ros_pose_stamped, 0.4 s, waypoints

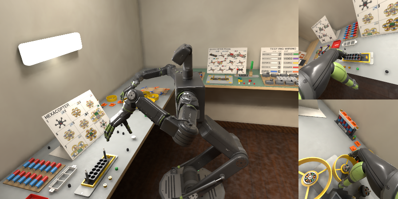R 494 -363 868, 3 9 -100, 99 10 4, 96, tips 15 -11 123, 21 101 126, 4 98 125, -13 93 121, -27 93 108. L 402 399 1008, 0 -1 -100, -94 -35 1, 96, tips 15 12 123, 21 -106 124, 4 -106 125, -13 -107 122, -28 -104 102. Base. Camera 136 1319 1590, 10 -91 -39, -99 -7 -8
right_pose: {position: {x: 0.4941, y: -0.3630, z: 0.8679}, orientation: {x: -0.668, y: -0.742, z: -0.045, w: 0.021}}
right_gripper: {position: 0.0956}
right_thumb: {thumb_x: 0.0146, thumb_y: -0.0109, thumb_z: 0.1233}
right_index: {index_x: 0.0211, index_y: 0.1014, index_z: 0.1255}
right_middle: {middle_x: 0.0037, middle_y: 0.0980, middle_z: 0.1251}
right_ring: {ring_x: -0.0128, ring_y: 0.0931, ring_z: 0.1214}
right_little: {little_x: -0.0272, little_y: 0.0935, little_z: 0.1076}
left_pose: {position: {x: 0.4015, y: 0.3989, z: 1.0083}, orientation: {x: 0.821, y: -0.571, z: 0.001, w: 0.004}}
left_gripper: {position: 0.0960}
left_thumb: {thumb_x: 0.0150, thumb_y: 0.0120, thumb_z: 0.1231}
left_index: {index_x: 0.0211, index_y: -0.1057, index_z: 0.1242}
left_middle: {middle_x: 0.0040, middle_y: -0.1062, middle_z: 0.1253}
left_ring: {ring_x: -0.0126, ring_y: -0.1069, ring_z: 0.1215}
left_little: {little_x: -0.0282, little_y: -0.1044, little_z: 0.1022}
base: {forward: 0.0000, left: 0.0000, turn_left: 0.000}

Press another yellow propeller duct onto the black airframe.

right_pose: {position: {x: 0.4925, y: -0.3626, z: 0.8629}, orientation: {x: -0.669, y: -0.742, z: -0.042, w: 0.021}}
right_gripper: {position: 0.0960}
right_thumb: {thumb_x: 0.0145, thumb_y: -0.0159, thumb_z: 0.1204}
right_index: {index_x: 0.0212, index_y: 0.1069, index_z: 0.1235}
right_middle: {middle_x: 0.0037, middle_y: 0.1017, middle_z: 0.1250}
right_ring: {ring_x: -0.0128, ring_y: 0.0987, ring_z: 0.1215}
right_little: {little_x: -0.0272, little_y: 0.0973, little_z: 0.1060}
left_pose: {position: {x: 0.4012, y: 0.3982, z: 1.0089}, orientation: {x: 0.818, y: -0.575, z: 0.000, w: 0.003}}
base: {forward: 0.0004, left: 0.0003, turn_left: -0.001}
